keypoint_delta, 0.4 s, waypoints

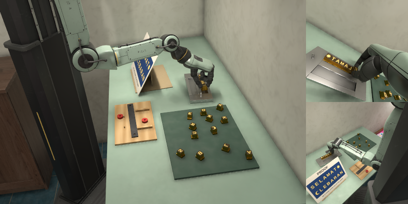R 173 708 1151, 11 99 1, 99 -10 -5, 5, tips 20 39 149, 22 72 150, 9 54 76, -14 52 68. Base. Camera 757, -5 56 83, 100 8 0

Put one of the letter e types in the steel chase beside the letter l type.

R509506501487500500477504500t501510498i501490497m500499501r500499501 B500500500
